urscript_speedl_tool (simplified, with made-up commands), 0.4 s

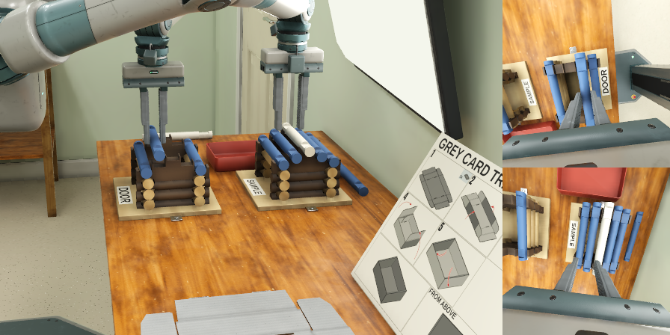R 93 442 1563, 0 100 0, 97 0 23, 40. L -204 476 1549, 0 100 0, -98 0 -22, 23. Base. Camera 620, 1 33 94, 100 -2 0

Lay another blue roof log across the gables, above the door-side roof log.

right: speedl(in_tool([0.000, 0.003, 0.000, 0.00, 0.00, 0.00]), a=5)
right: rq_move(176)
left: speedl(in_tool([-0.003, -0.001, 0.025, 0.00, 0.00, 0.00]), a=5)
left: rq_move(255)
set_base([0.000, 0.000, 0.000])
